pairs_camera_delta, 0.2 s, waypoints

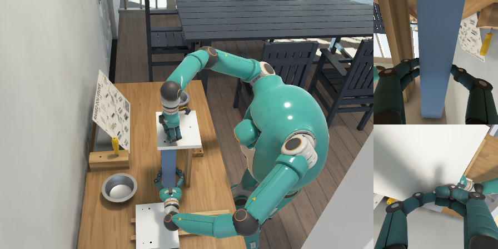R -66 53 1270, -4 73 68, 50 61 -62, 0, tips 0 -8 129, 12 7 131, -12 6 130. L -79 212 1396, -11 -69 72, -99 6 -9, 53, tips 0 34 145, 12 -35 146, -12 -36 146. Base. Camera 1283, 4 -73 -68

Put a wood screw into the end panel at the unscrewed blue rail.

R: position x=+0 y=-7 z=-6 rotation rx=+0.0 ry=+0.4 rz=+0.3 thumb thumb_x=+0 thumb_y=+3 thumb_z=-1 index index_x=+0 index_y=-3 index_z=-2 middle middle_x=+0 middle_y=-2 middle_z=-1 | L: position x=-1 y=+0 z=+0 rotation rx=-0.1 ry=-0.4 rz=+0.1 grip=-15 thumb thumb_x=+0 thumb_y=-40 thumb_z=-17 index index_x=+0 index_y=+32 index_z=-10 middle middle_x=+0 middle_y=+34 middle_z=-12 | base forward=+0 left=+0 turn_left=+0.0
